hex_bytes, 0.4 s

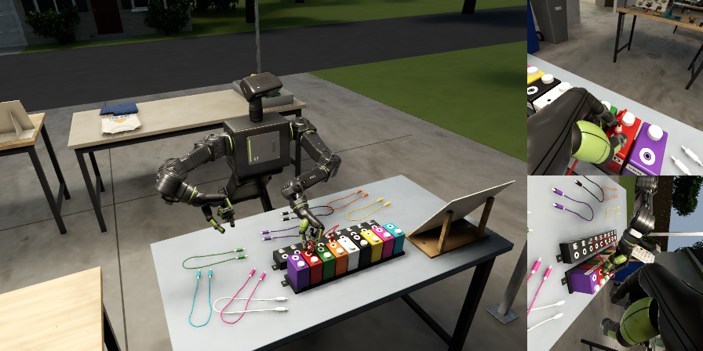R -143 679 897, 49 72 -49, 71 0 70, 12, tips 15 28 124, 15 66 125, 7 43 74, -10 40 66, -22 39 59. L 122 814 938, -25 74 -63, -93 1 38, 0, tips 18 -40 123, 16 -60 126, 7 -44 63, -10 -42 57, -22 -41 51. Base. Camera 935, -2 49 87, 100 4 0

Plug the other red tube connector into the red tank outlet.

800800800800800800E158008008008008008008008008008008008008008008008408057BC800800800FFF8008008008008008008007F67F48057F37F37F97EF7F2800800800
